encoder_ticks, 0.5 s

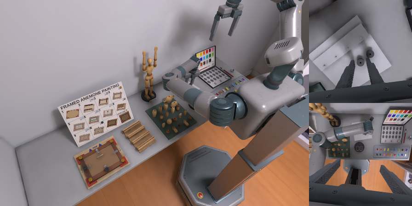R joints 138 18 -93 94 -43 99 -102, 442 -24 600, 0 0 -100, 0 -100 0, 128. L joints 70 6 -87 76 70 -86 59, 623 -48 31, -1 0 -100, -19 -98 0, 36. Torso joints 689. Base. Camera -229 780 1132, 56 -33 -76, -46 -89 5
3622,2253,995,3113,1558,3175,892,128,2843,2120,1060,2910,2849,1068,2715,36,689,0,0,2048

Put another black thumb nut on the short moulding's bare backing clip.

3622,2253,995,3113,1558,3175,892,128,2840,2123,1059,2915,2842,1074,2718,0,689,0,0,2048
